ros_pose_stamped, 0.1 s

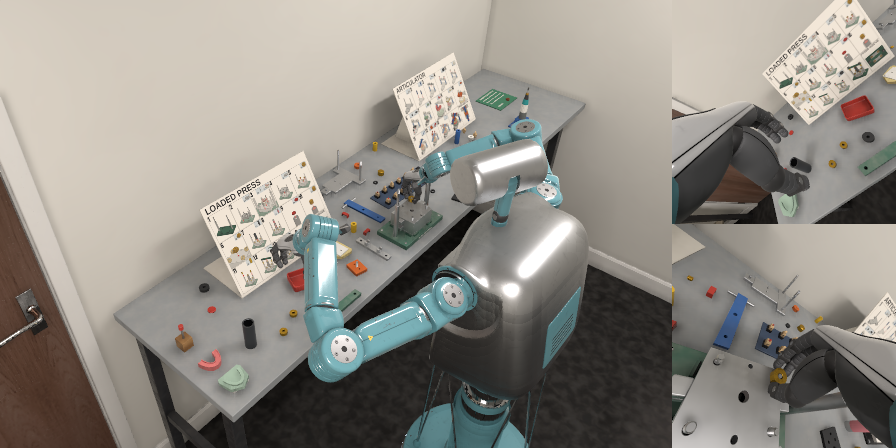R 524 -310 88, -1 -1 -100, 93 -38 -1, 19, tips 15 31 123, 25 65 125, 6 65 124. L 430 351 297, 0 -1 -100, -100 -1 0, 63, tips 15 -7 125, 21 -85 125, 4 -86 125. Base. Camera -389 1125 1388, 50 -57 -64, -75 -66 0
right_pose: {position: {x: 0.5238, y: -0.3096, z: 0.0876}, orientation: {x: 0.829, y: 0.559, z: -0.005, w: 0.001}}
right_gripper: {position: 0.0191}
right_thumb: {thumb_x: 0.0150, thumb_y: 0.0308, thumb_z: 0.1232}
right_index: {index_x: 0.0245, index_y: 0.0651, index_z: 0.1252}
right_middle: {middle_x: 0.0062, middle_y: 0.0647, middle_z: 0.1243}
left_pose: {position: {x: 0.4299, y: 0.3509, z: 0.2966}, orientation: {x: 0.710, y: -0.704, z: 0.003, w: 0.001}}
left_gripper: {position: 0.0635}
left_thumb: {thumb_x: 0.0151, thumb_y: -0.0073, thumb_z: 0.1246}
left_index: {index_x: 0.0210, index_y: -0.0854, index_z: 0.1253}
left_middle: {middle_x: 0.0042, middle_y: -0.0860, middle_z: 0.1249}
base: {forward: 0.0000, left: 0.0000, turn_left: 0.000}

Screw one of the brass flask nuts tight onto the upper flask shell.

right_pose: {position: {x: 0.5232, y: -0.3102, z: 0.0886}, orientation: {x: 0.708, y: 0.707, z: -0.001, w: 0.001}}
right_gripper: {position: 0.0166}
right_thumb: {thumb_x: 0.0148, thumb_y: 0.0322, thumb_z: 0.1233}
right_index: {index_x: 0.0236, index_y: 0.0631, index_z: 0.1252}
right_middle: {middle_x: 0.0063, middle_y: 0.0641, middle_z: 0.1242}
left_pose: {position: {x: 0.4303, y: 0.3507, z: 0.2968}, orientation: {x: 0.710, y: -0.704, z: 0.003, w: 0.001}}
left_gripper: {position: 0.0637}
left_thumb: {thumb_x: 0.0152, thumb_y: -0.0078, thumb_z: 0.1246}
left_index: {index_x: 0.0210, index_y: -0.0856, index_z: 0.1253}
left_middle: {middle_x: 0.0042, middle_y: -0.0861, middle_z: 0.1249}
base: {forward: 0.0001, left: 0.0002, turn_left: 0.000}
